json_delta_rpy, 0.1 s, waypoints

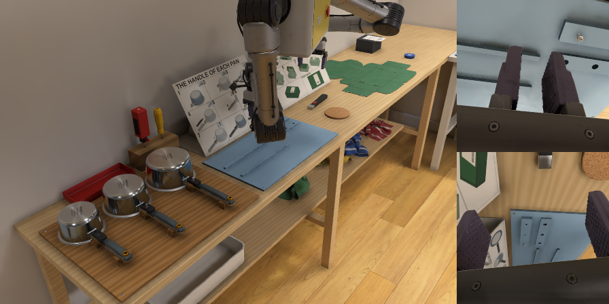R 29 -464 182, 1 14 -99, -100 6 0, 94. L 163 -81 103, 0 1 -100, -34 -94 -1, 23. Base. Camera -350 1415 865, 34 -79 -51, -93 -37 -4

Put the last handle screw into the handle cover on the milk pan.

{"right": {"position": {"x": -0.5, "y": -0.1, "z": -0.1}, "rotation": {"roll": 0.1, "pitch": 0.1, "yaw": -0.4}}, "left": {"position": {"x": -19.0, "y": -63.1, "z": -42.2}, "rotation": {"roll": -0.3, "pitch": 0.1, "yaw": 0.0}}, "base": {"forward": 0.1, "left": 0.4, "turn_left": 0.0}}
